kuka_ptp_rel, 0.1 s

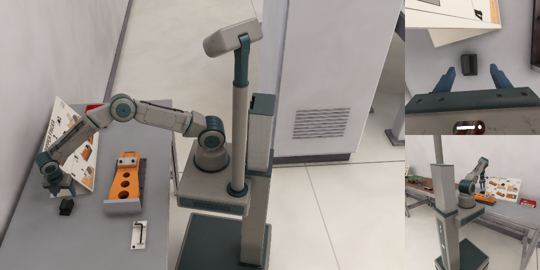R joints -16 58 27 65 -35 67 128, 640 285 95, 4 -16 -99, -99 -17 -1, 70. Torso joints 545. Base. Camera -200 1219 1356, 18 -73 -66, -98 -21 -4

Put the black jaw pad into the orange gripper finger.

PTP_REL {A1 0.25, A2 0.19, A3 0.15, A4 -0.08, A5 0.43, A6 -0.42, A7 0.05}
